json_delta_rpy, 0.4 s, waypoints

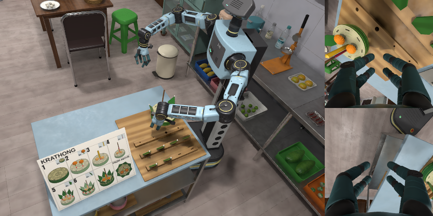R 516 -262 953, 5 17 -98, -59 80 11, 36, tips 19 -26 131, 19 26 131, -19 26 131, -19 -26 131. L 499 282 949, -1 -34 -94, 53 80 -30, 17, tips 19 17 131, 19 -17 131, -19 -17 131, -19 17 131. Base. Camera 749 1115 2076, -20 -63 -75, -98 18 11

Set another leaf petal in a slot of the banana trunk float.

{"right": {"position": {"x": 0.0, "y": 0.2, "z": 0.0}, "thumb": {"thumb_x": 0.0, "thumb_y": -0.1, "thumb_z": -0.7}, "index": {"index_x": 0.0, "index_y": 0.6, "index_z": -0.1}, "middle": {"middle_x": 0.0, "middle_y": -0.4, "middle_z": 0.0}, "ring": {"ring_x": 0.0, "ring_y": 0.5, "ring_z": 0.2}}, "left": {"position": {"x": -21.9, "y": 108.9, "z": -0.8}, "rotation": {"roll": -4.3, "pitch": 3.0, "yaw": 37.6}, "thumb": {"thumb_x": 0.0, "thumb_y": -0.1, "thumb_z": 0.0}, "index": {"index_x": 0.0, "index_y": -0.4, "index_z": 0.0}, "middle": {"middle_x": 0.0, "middle_y": -0.4, "middle_z": 0.0}, "ring": {"ring_x": 0.0, "ring_y": 0.4, "ring_z": 0.0}}, "base": {"forward": 0.0, "left": 0.1, "turn_left": 0.0}}
